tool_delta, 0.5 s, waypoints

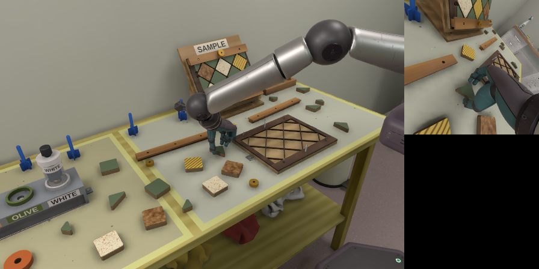R 34 586 847, 1 100 1, 59 -1 81, 43, tips 15 18 124, 24 76 125, 6 76 125, -10 40 67, -21 39 59. Base. Camera 610, -2 53 84, 100 4 0

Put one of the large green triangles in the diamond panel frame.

R501500503500500500491t500505500i500495500m500496500r500500500l499500500
